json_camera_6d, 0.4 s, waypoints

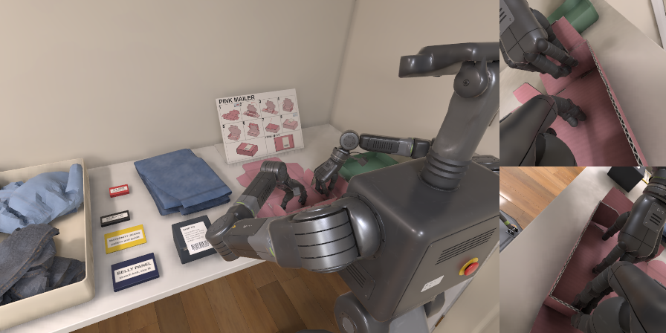R 303 100 1178, 16 78 60, -91 35 -21, 0, tips 15 40 125, 23 52 126, 6 53 125, -10 43 56, -22 42 51. L 165 149 1158, -5 81 58, -82 30 -48, 80, tips 15 1 124, 24 -94 125, 6 -94 125, -10 -40 66, -22 -39 60. Base. Camera 791, 5 -82 -57
{"right": {"position": [0.303, 0.100, 1.178], "rotation": [0.377, 0.518, -0.768, -0.913, 0.347, -0.214], "gripper": 0.000, "thumb": [0.015, 0.040, 0.125], "index": [0.023, 0.052, 0.126], "middle": [0.006, 0.053, 0.125], "ring": [-0.010, 0.043, 0.056], "little": [-0.022, 0.042, 0.051]}, "left": {"position": [0.165, 0.149, 1.158], "rotation": [0.565, 0.504, -0.653, -0.824, 0.300, -0.482], "gripper": 0.080, "thumb": [0.015, 0.001, 0.124], "index": [0.024, -0.094, 0.125], "middle": [0.006, -0.094, 0.125], "ring": [-0.010, -0.040, 0.066], "little": [-0.022, -0.039, 0.060]}, "base": [0.000, 0.000, 0.000]}

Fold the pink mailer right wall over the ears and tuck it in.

{"right": {"position": [0.313, 0.103, 1.156], "rotation": [0.394, 0.603, -0.694, -0.912, 0.351, -0.212], "gripper": 0.000, "thumb": [0.016, 0.061, 0.117], "index": [0.021, 0.040, 0.121], "middle": [0.005, 0.046, 0.121], "ring": [-0.011, 0.043, 0.056], "little": [-0.022, 0.042, 0.051]}, "left": {"position": [0.160, 0.163, 1.161], "rotation": [0.560, 0.494, -0.665, -0.825, 0.258, -0.503], "gripper": 0.065, "thumb": [0.015, 0.000, 0.124], "index": [0.023, -0.094, 0.126], "middle": [0.008, -0.084, 0.127], "ring": [-0.010, -0.040, 0.067], "little": [-0.021, -0.039, 0.060]}, "base": [0.000, 0.000, 0.000]}
